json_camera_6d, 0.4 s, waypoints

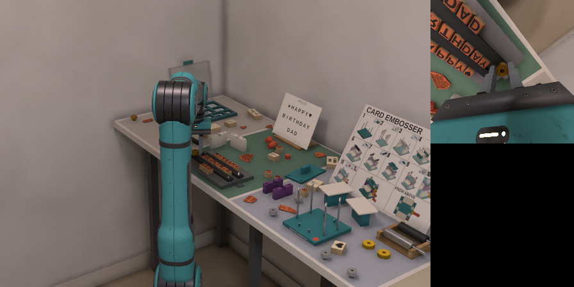R -73 26 2502, -1 91 41, -100 2 -5, 25. Camera 1904, 0 -91 -41
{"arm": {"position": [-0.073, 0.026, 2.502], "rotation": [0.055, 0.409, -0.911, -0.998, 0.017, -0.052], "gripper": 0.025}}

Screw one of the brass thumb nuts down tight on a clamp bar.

{"arm": {"position": [-0.073, 0.025, 2.503], "rotation": [-0.810, 0.239, -0.536, -0.587, -0.331, 0.739], "gripper": 0.000}}
